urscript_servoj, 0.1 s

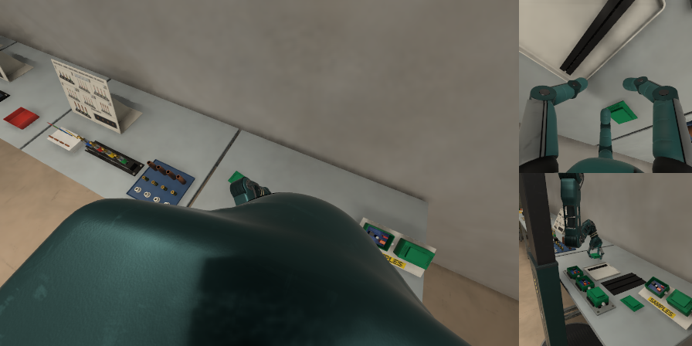R joints -45 -10 114 -36 -111 -68, 295 132 73, 13 13 -98, -27 96 10, 62, tips 0 -40 153, 34 19 152, -34 20 152. Torso joints 836. Base. Camera 85 26 859, 39 19 -90, 43 -90 0
servoj([-0.7908, -0.1755, 1.9864, -0.6358, -1.9416, -1.1891])
rq_move(148)
set_thumb([0.000, -0.040, 0.153])
set_index([0.034, 0.019, 0.152])
set_middle([-0.034, 0.020, 0.152])
set_torso([0.836])
set_base([0.000, 0.000, 0.0000])

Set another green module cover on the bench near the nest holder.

servoj([-0.8844, -0.0419, 1.8209, -0.6556, -1.8807, -1.2936])
rq_move(149)
set_index([0.034, 0.020, 0.152])
set_base([0.000, 0.000, -0.0005])
